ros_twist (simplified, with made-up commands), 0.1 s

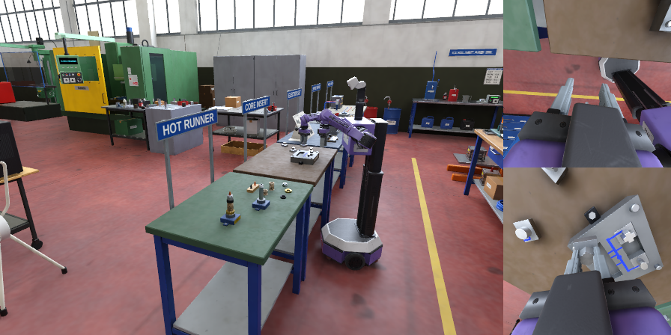R 457 -142 126, -1 -1 -100, -72 69 0, 26. L 350 333 231, 0 0 -100, -41 -91 0, 50. Base. Camera 631 2432 763, 10 -94 -32, -99 -11 0

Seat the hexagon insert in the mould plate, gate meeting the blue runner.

right_twist: {linear: {x: 0.020, y: 0.089, z: -0.040}, angular: {x: 0.00, y: -0.01, z: 0.81}}
right_gripper: {position: 0.000}
left_twist: {linear: {x: 0.000, y: 0.000, z: 0.000}, angular: {x: 0.00, y: 0.00, z: 0.00}}
left_gripper: {position: 0.050}
cmd_vel: {linear: {x: 0.000, y: 0.000}, angular: {z: 0.00}}
